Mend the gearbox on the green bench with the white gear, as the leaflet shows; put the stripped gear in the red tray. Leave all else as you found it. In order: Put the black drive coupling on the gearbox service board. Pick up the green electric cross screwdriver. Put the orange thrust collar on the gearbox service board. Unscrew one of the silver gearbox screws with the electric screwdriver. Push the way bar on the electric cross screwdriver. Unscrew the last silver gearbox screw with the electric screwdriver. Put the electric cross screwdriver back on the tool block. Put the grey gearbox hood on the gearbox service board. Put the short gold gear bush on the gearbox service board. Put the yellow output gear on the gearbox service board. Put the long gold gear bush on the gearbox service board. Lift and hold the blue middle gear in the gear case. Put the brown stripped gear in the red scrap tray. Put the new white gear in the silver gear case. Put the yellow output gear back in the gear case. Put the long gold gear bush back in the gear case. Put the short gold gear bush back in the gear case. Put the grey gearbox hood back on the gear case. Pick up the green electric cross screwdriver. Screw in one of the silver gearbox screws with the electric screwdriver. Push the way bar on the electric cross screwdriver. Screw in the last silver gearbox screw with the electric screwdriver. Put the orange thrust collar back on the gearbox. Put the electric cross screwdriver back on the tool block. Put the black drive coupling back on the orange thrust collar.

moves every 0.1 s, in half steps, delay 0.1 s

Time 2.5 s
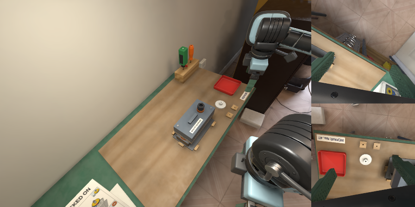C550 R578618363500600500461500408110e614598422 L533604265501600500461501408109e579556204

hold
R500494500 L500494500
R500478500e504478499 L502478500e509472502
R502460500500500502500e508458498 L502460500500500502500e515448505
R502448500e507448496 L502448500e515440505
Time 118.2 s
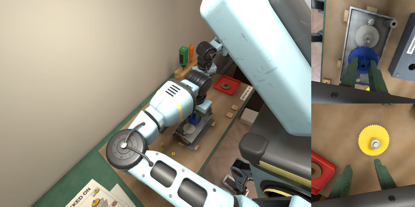C550 R540650396500600500401500487044e614589414 L519641337500600500427500568021e466583281

L500512500
L500510500
L500510500
L500510500
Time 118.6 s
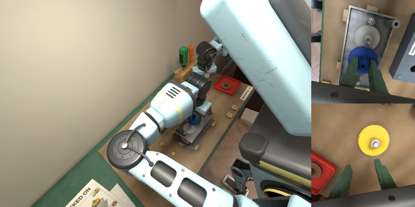C550 R540650396500600500401500487044e614589414 L519643337500600500427500568021e465585281

L500512500
L500512500
L500510500
L500510500
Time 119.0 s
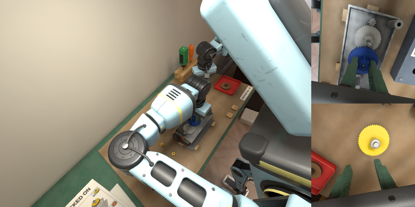C550 R540650396500600500401500487044e614589414 L519646337500600500427500568021e465586281

L500510500
L500510500
L500510500
L500510500
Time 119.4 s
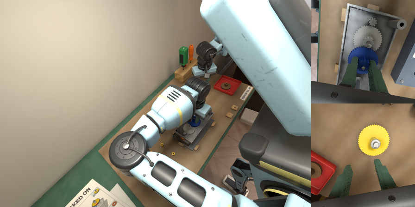C550 R540650396500600500401500487044e614589414 L519648337500600500427500568021e465588281

hold
hold
L500500500
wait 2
R500500500
L500500500500500500521
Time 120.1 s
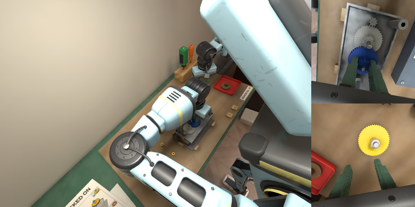C550 R540650396500600500401500487044e614589414 L519648337500600500427500568021e465588281

hold
hold
hold
hold
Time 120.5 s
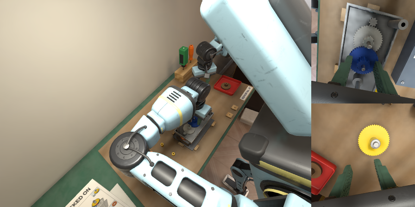C550 R540650396500600500401500487044e614589414 L519648337500600500427500568042e465588281

L500494500
L500484500
R495502494 L500468500
R488506487 L499454499500500500490
R477510475 L490448495
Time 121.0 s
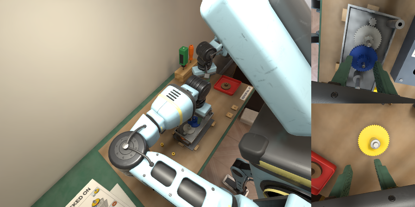C550 R539650396500600500401500487044e614589414 L519645337500600500427500568042e465586281

R469514466500502500500 L481452491
R471512467 L457468479
R479508476 L431484468
R488504487 L414498459e466500423
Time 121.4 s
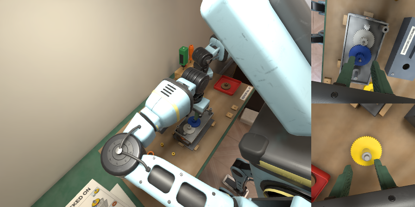C550 R534653390500600500401500487044e606590413 L514635335500600500427500568032e463582276

L409510456e467504416
L409522459e473514419
L410534460e478520422
L418552463
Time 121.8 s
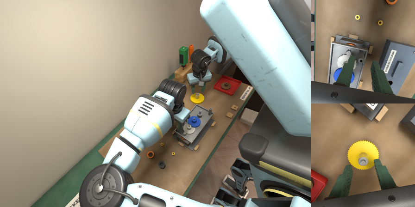C550 R532653388500600500401500488044e604591413 L495637326500600500427500568032e456583258

L431568468
L449580476
L468584486
L483570493
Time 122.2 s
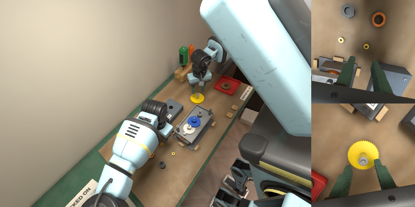C550 R532653388500600500401500487044e604591413 L480651319500600500427500568032e453591246

L493546498
L497522500
L501508499
hold
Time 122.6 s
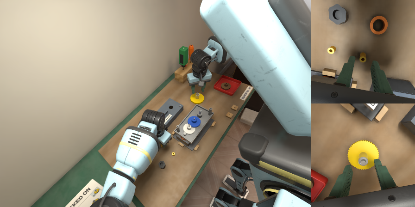C550 R532653388500600500401500487044e604591413 L477662318500600500427500568032e454596245

hold
R500516500
R500532500
R500542500
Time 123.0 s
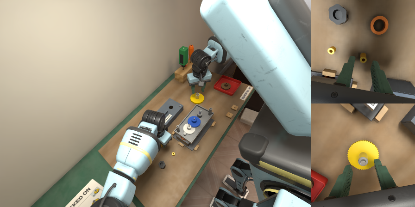C550 R532653388500600500401500487044e604591413 L477662318500600500427500568032e454596245

R499544499
R499542499
R500532500
R500516500
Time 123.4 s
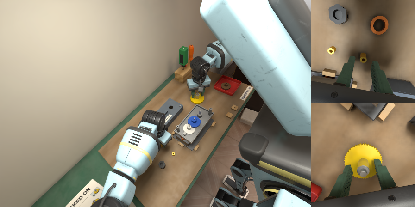C550 R532664388500600500401500487044e604596412 L477662318500600500427500568032e454596245

R500504500
hold
R500500500499500501460
R500500500499500501460
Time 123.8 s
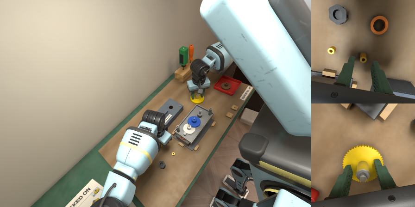C550 R532666388500600500401500487044e603597412 L477662318500600500427500568032e454596245

R500500500500500500463
hold
R500498500
R500486500
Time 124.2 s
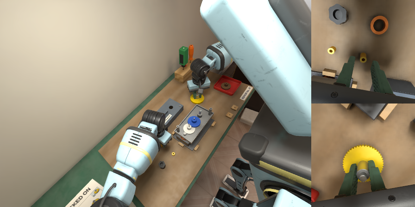C550 R532666388500600500401500487022e604597412 L477662318500600500427500568032e454596245

R500470500e501478501
R500446497
R499426496 L500500500
R498412486
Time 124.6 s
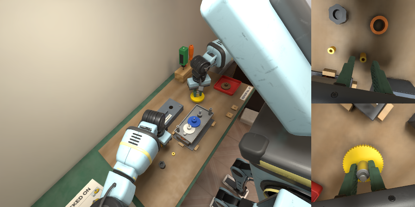C550 R532659388500600500401500487022e604593412 L477662318500600500427500568032e454596245

R496406471
R493412453
R492422437
R488442422e458462487
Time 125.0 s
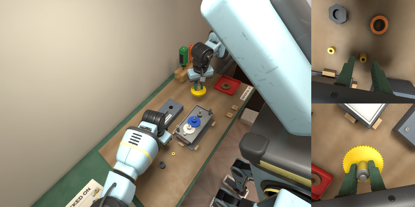C550 R531640382500600500401500487022e602585412 L477662318500600500427500568032e454596245

R488460409
R488480403
R488494403
R489506416
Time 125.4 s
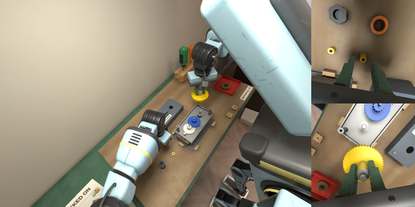C550 R528631363500600500401500488022e591579408 L477662318500600500427500568032e454596245

R489514434
R494520460
R500520482
R500514494
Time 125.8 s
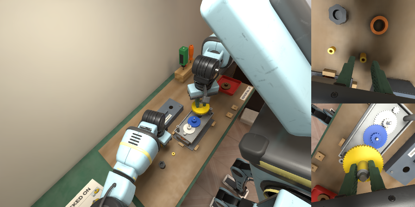C550 R526634348500600500401500488022e580579403 L477662318500600500427500568032e454596245

hold
R500500500
hold
hold
R500504500
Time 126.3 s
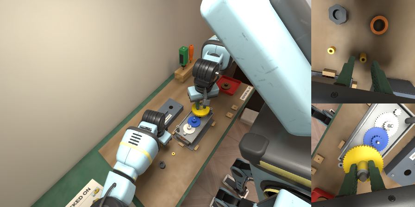C550 R526636347500600500401500488022e580581403 L477662318500600500427500568032e454596245

R500508500
R500510500
R500510500
R500510500e500498500
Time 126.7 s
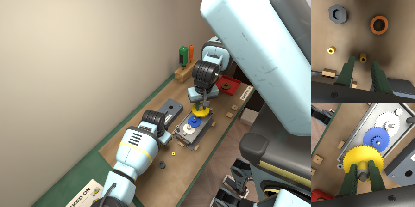C550 R526637347500600500401500488022e580581403 L477662318500600500427500568032e454596245

R500510500
R500510500
R501510499
R500510500
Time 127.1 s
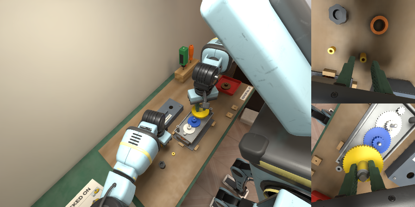C550 R526640347500600500401500488022e580582403 L477662318500600500427500568032e454596245

R500510500
R500510500
R500510500
R500510500
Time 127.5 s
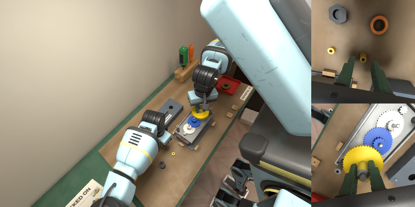C550 R526642347500600500401500487022e580583403 L477662318500600500427500568032e454596245

R500510500
R500508500
hold
hold
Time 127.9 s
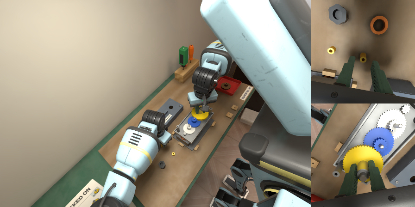C550 R526644347500600500401500487022e579585403 L477662318500600500427500568032e454596245

L500516500
L500530500
L500536500e501510504
L499532501
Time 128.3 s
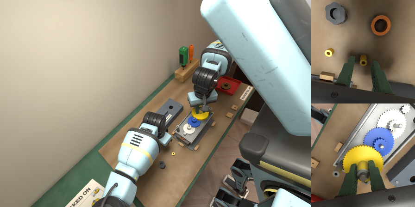C550 R526644347500600500401500487022e579585403 L478666318500600500427500568032e454598245

L499518501
hold
hold
R500502500500500500523 L500500500500500500468
hold
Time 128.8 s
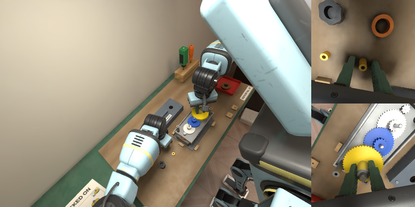C550 R526644347500600500401500487022e579585403 L477670318500600500427500568032e454599245

hold
hold
R500498500 L500498500
R500484500 L500486500
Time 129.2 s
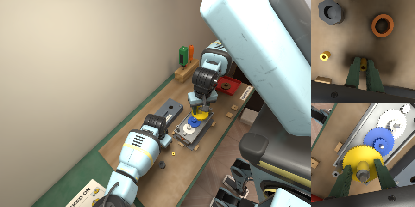C550 R526644347500600500401500488045e579585403 L477670318500600500427500568012e454599245

R500466500 L501470499
R500448500 L503442500
R500438503500498500520 L507420502
R499438517500494500500 L518402505
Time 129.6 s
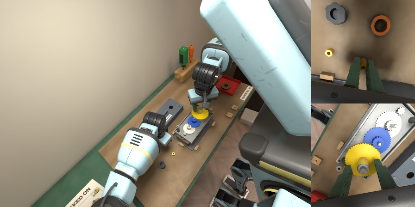C550 R526638347500600500401500487045e580581403 L477663318500600500427500568012e454596245

R498448534500490500500 L532398512e502448523
R494458562500484500500 L553406520e505448538
R491466586500478500500 L572424526e509460551
R491472600500478500500 L589452530e515472567
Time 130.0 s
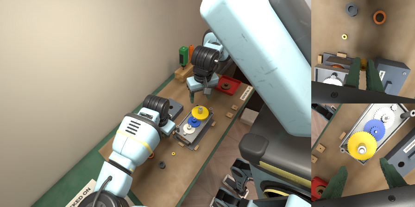C550 R526626355500600500402499480065e585576405 L484642320500600500427500568012e454586249

R490476603501478499500 L599476535e521480580
R490480603501480499500 L595498533
R490480603501480501500 L581512527
R489478601501480501500e525492507 L551522518
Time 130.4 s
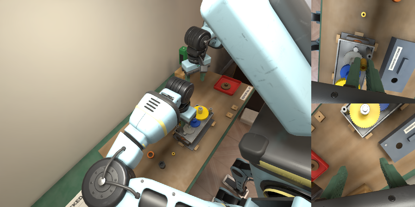C550 R524620377500600500407500464065e593576409 L505635327499600500427500568012e458581265

R488478603500480500500 L525524510
R488478603500480500500 L508516503
R489480604503480500500
R490478603503480500500
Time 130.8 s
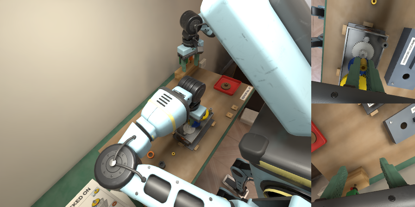C550 R522615400500600499413500450065e597575410 L512639330500600500427500568012e461584272

R489478601501478501500
R488478603501478501500 L499500499
R489480601503480500500
R488484594503480500500
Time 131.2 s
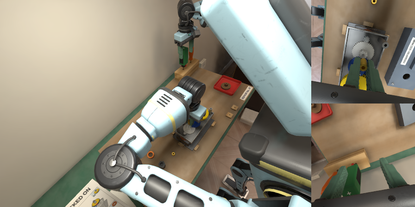C550 R520611422500600499422499437065e593574408 L512639330500600500427500568012e461584272

R489492580503480500500
R493504555503486500500
R496512528503492500500
R498510510
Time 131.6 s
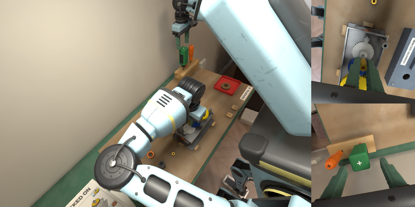C550 R519609438500600499431499428065e584572404 L512639330500600500427500568012e461584272

hold
hold
hold
hold
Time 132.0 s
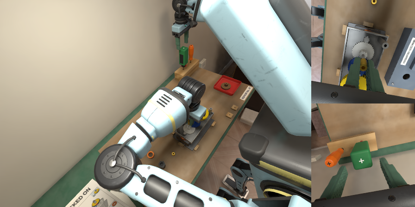C550 R518610441500600500432500426065e584573404 L512639330500600500427500568012e461584272

hold
L500504500
L501508501
L501510501
L500510500
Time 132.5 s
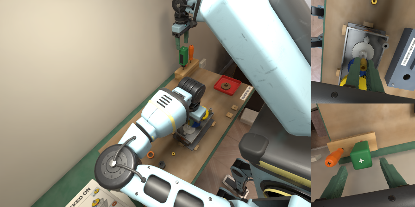C550 R518610441500600500432500426065e584573404 L512640330500600500427500568012e461584272

L500510500
L500512500
L500512500
L500510500
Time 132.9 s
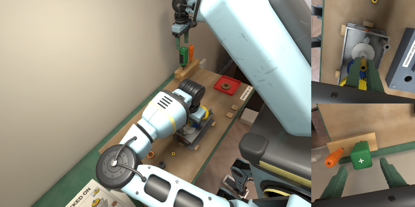C550 R518610441500600500432500426065e584573404 L512643330500600500427500568012e461586272

L500508500
L500510500
L500512500
L500510500
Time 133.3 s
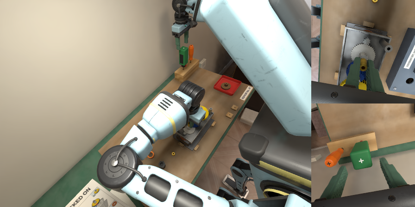C550 R518610441500600500432500426065e584573404 L512645330500600500427500568012e461587272

L500510500
L500510500
hold
hold
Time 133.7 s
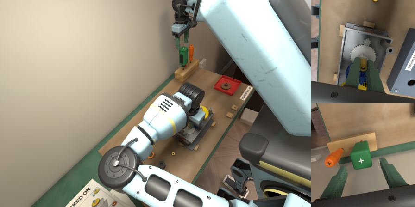C550 R518610440500600500432500426065e584573404 L512647330500600500427500568012e461588272

hold
L500500500
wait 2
R500500500
L500500500500500500519
hold
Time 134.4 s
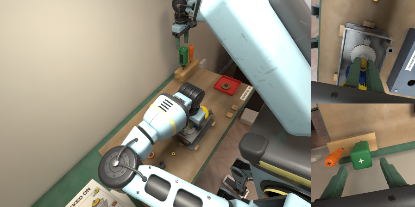C550 R518610441500600500432500426065e584573404 L512647330500600500427500568012e461588272

hold
hold
L500498500
L500492500
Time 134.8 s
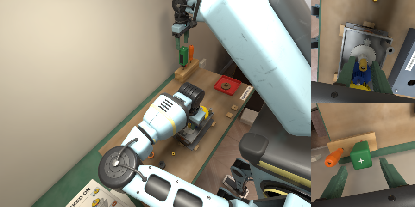C550 R518610441500600500432500426065e584573404 L512647330500600500427500568031e461588272

L500482500
L500468500
L497460497
L489462488
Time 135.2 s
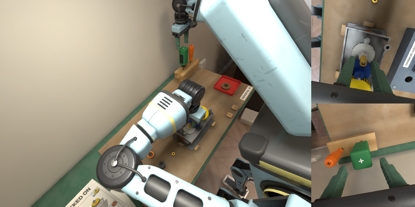C550 R518610441500600500432500426065e584573404 L512641330500600500427500568031e461586272

L476472473
L458486454
L442504436
L436524429e475512404
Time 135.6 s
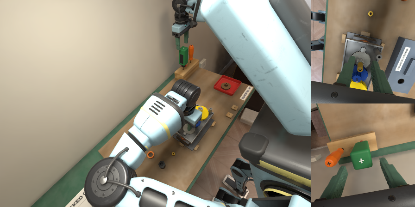C550 R518610441500600500432500426065e584573404 L505637322500600500427500568031e458583264

L440542433e481518404
L449564444
L460582458
L473590473
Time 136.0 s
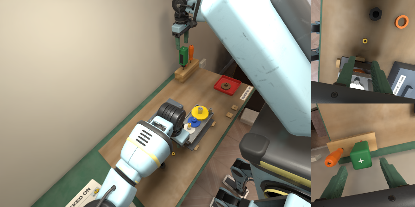C550 R518610440500600500432500426065e584573404 L494645310500600500427500568031e453588244

L487582485
L495560494
L499534499
L500514500
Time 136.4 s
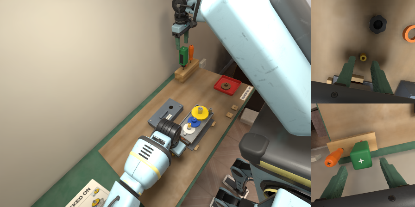C550 R518610441500600500432500426065e584573404 L490663306500600500427500568031e454597238

hold
hold
L500510500
L500522500e500504503
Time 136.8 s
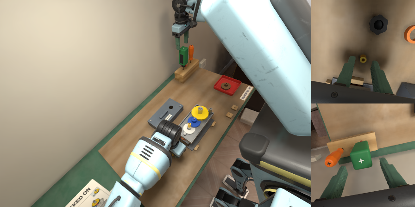C550 R518610441500600500432500426065e584573404 L490664306500600500427500568031e454598238

L500526500
L499522501
L500514500
hold
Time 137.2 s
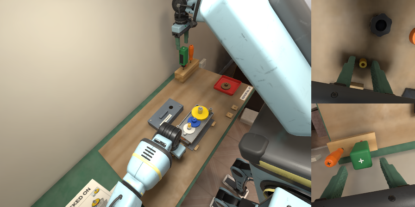C550 R518610441500600500432500426065e584573404 L490670306500600500427500568031e454600239

hold
L500500500500500500468
hold
hold
hold
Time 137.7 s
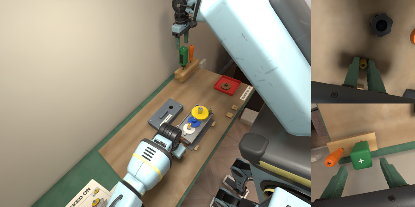C550 R518610441500600500432500426065e584573404 L490670306500600500427500568012e454600239

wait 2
L500498500
L500486500
L500470500
L501448501
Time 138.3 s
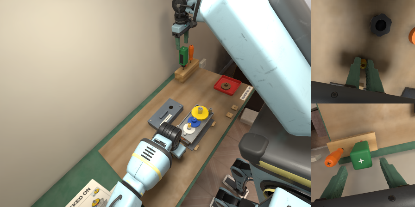C550 R518610441500600500432500426065e584573404 L490668306500600500427500568012e454600239

L505428506
L512412513
L520406522e500448533
L535412536
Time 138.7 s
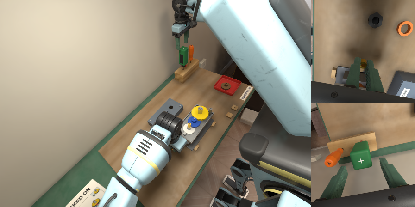C550 R518610441500600500432500426065e584573404 L492651308500600500427500568012e453593240

L546424548
L555446561
L563464570
L567482574e532482601
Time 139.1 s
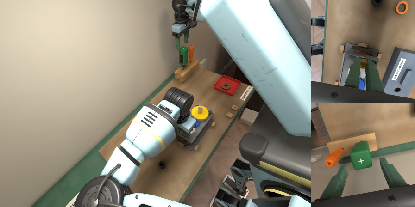C550 R518610441500600500432500426065e584573404 L503637319500600500427500568012e455584255

L568496576
L560508564
L547514549
L527520530
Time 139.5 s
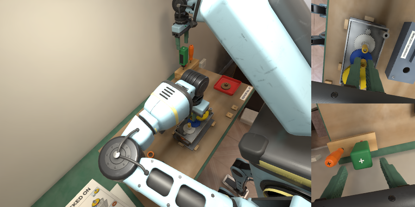C550 R518610441500600500432500426065e584573404 L516636334500600499427500568012e463582276

L512524513
hold
L500504500
hold
